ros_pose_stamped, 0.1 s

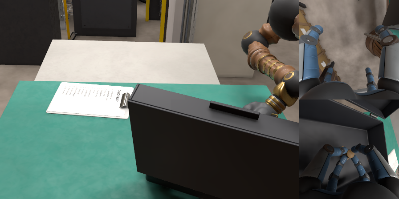R 564 130 90, 66 28 -70, 41 -91 2, 24, tips 0 -21 178, 23 -1 179, 0 23 179, -21 0 178. L 420 613 278, 10 -3 -99, 47 -88 7, 195, tips 0 110 179, 110 0 179, 0 -110 179, -110 0 179. Camera 885 918 814, -6 -82 -56, -100 4 5
right_pose: {position: {x: 0.5641, y: 0.1301, z: 0.0898}, orientation: {x: -0.900, y: -0.195, z: -0.383, w: 0.070}}
right_gripper: {position: 0.0241}
right_thumb: {thumb_x: 0.0000, thumb_y: -0.0207, thumb_z: 0.1779}
right_index: {index_x: 0.0233, index_y: -0.0005, index_z: 0.1786}
right_middle: {middle_x: 0.0002, middle_y: 0.0230, middle_z: 0.1785}
right_ring: {ring_x: -0.0212, ring_y: -0.0001, ring_z: 0.1781}
left_pose: {position: {x: 0.4198, y: 0.6130, z: 0.2780}, orientation: {x: 0.968, y: 0.246, z: 0.044, w: 0.026}}
left_gripper: {position: 0.1954}
left_thumb: {thumb_x: 0.0000, thumb_y: 0.1098, thumb_z: 0.1788}
left_index: {index_x: 0.1099, index_y: 0.0000, index_z: 0.1788}
left_middle: {middle_x: 0.0000, middle_y: -0.1099, middle_z: 0.1788}
left_ring: {ring_x: -0.1099, ring_y: 0.0000, ring_z: 0.1788}

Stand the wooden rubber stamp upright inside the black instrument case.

right_pose: {position: {x: 0.5632, y: 0.1302, z: 0.0791}, orientation: {x: -0.900, y: -0.195, z: -0.383, w: 0.071}}
right_gripper: {position: 0.0095}
right_thumb: {thumb_x: 0.0000, thumb_y: -0.0119, thumb_z: 0.1731}
right_index: {index_x: 0.0093, index_y: 0.0005, index_z: 0.1716}
right_middle: {middle_x: 0.0018, middle_y: 0.0091, middle_z: 0.1714}
right_ring: {ring_x: -0.0076, ring_y: -0.0002, ring_z: 0.1706}
left_pose: {position: {x: 0.4197, y: 0.6131, z: 0.2780}, orientation: {x: 0.968, y: 0.246, z: 0.045, w: 0.026}}
